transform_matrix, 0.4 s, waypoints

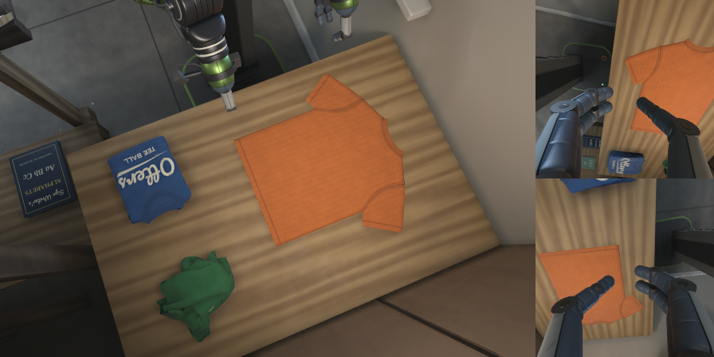R 400 -139 260, 0 0 -100, -100 7 0, 28, tips 0 -23 145, 12 22 147, -12 22 147. L 354 151 259, 0 0 -100, 100 4 0, 32, tips 0 25 145, 12 -24 147, -12 -24 147. Base. Camera 744 -194 973, -18 8 -98, 43 90 0
right matrix: -0.072 -0.997 -0.004 0.400 -0.997 0.072 0.000 -0.139 0.000 0.004 -1.000 0.260; gripper: 0.028; thumb: 0.000 -0.023 0.145; index: 0.012 0.022 0.147; middle: -0.012 0.022 0.147
left matrix: -0.036 0.999 -0.004 0.354 0.999 0.036 -0.001 0.151 -0.001 -0.004 -1.000 0.259; gripper: 0.032; thumb: 0.000 0.025 0.145; index: 0.012 -0.024 0.147; middle: -0.012 -0.024 0.147
base: 0.000 0.000 0.000

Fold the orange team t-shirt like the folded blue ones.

right matrix: -0.072 -0.997 -0.002 0.400 -0.997 0.072 0.000 -0.140 0.000 0.002 -1.000 0.150
left matrix: -0.036 0.999 -0.005 0.355 0.999 0.036 -0.001 0.151 -0.001 -0.005 -1.000 0.149
